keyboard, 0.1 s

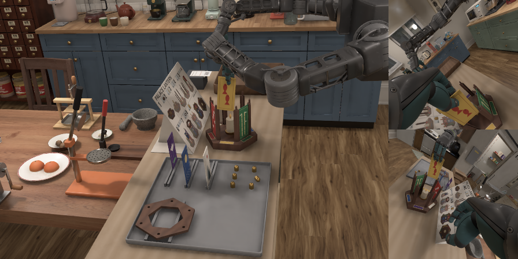R 77 692 1991, 0 100 0, -59 0 -81, 28, tips 15 26 124, 24 68 125, 6 69 125, -10 41 66. L 92 674 1613, -2 100 9, -42 7 -91, 0, tips 15 -38 124, 21 -52 126, 4 -51 125, -13 -48 122. Base. Camera 988, -4 48 88, 100 7 0

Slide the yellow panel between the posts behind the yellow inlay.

R> x1 L> a1 f1 l1
